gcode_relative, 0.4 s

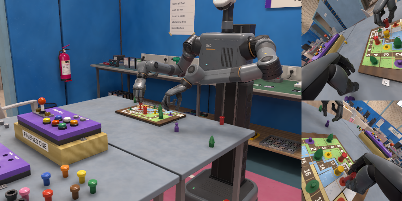R 358 -397 77, 2 0 -100, 93 38 2, 15, tips 17 30 123, 25 61 124, 6 61 124, -13 42 57. L 452 -90 104, 2 -3 -100, -67 74 -4, 30, tips 17 -23 124, 26 -69 125, 6 -70 124, -13 -40 66. Base. Camera 1618 741 511, -74 -62 -25, -64 77 0

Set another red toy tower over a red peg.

T1 G91 G1 X0.0 Y0.0 Z0.0 A0.0 B0.0 C0.0 S0.4
T1 M100 (thumb) 0.0 -2.0 1.0
T1 M100 (index) 0.0 1.7 1.5
T1 M100 (middle) 0.0 1.7 0.7
T2 G91 G1 X39.6 Y55.6 Z-25.2 A0.2 B0.3 C6.9 S30.2
